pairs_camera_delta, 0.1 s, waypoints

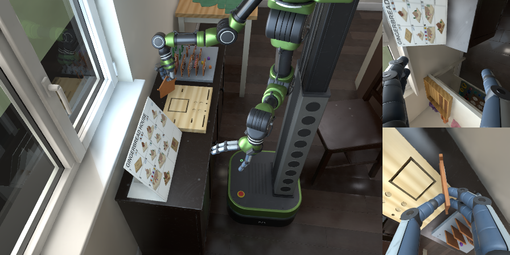R -136 -276 1802, -10 55 83, -70 -63 34, 1, tips 0 -9 145, 12 9 146, -12 9 146. L 148 127 1280, -64 51 57, 76 54 37, 126, tips 0 75 145, 12 -74 147, -12 -74 147. Base. Camera 2161, -5 -65 -76

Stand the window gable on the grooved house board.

R: position x=+3 y=+37 z=-35 rotation rx=+2.2 ry=-21.4 rz=-16.6 grip=-1 thumb thumb_x=+0 thumb_y=+13 thumb_z=-6 index index_x=+0 index_y=-12 index_z=-5 middle middle_x=+0 middle_y=-12 middle_z=-5 | L: position x=+0 y=-1 z=+0 rotation rx=-0.3 ry=+0.2 rz=-0.1 | base forward=+0 left=+0 turn_left=+0.0
